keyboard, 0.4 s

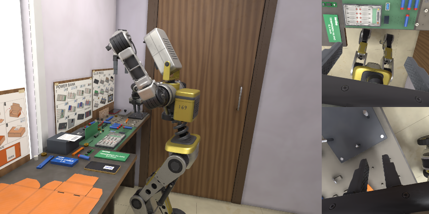R -166 440 1671, 9 98 18, 90 0 -44, 25. L -230 94 1264, 0 100 0, 37 0 93, 110. Base. Camera 515, 2 23 97, 100 -7 0

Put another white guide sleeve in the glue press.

R> a5 f7 s72 e3
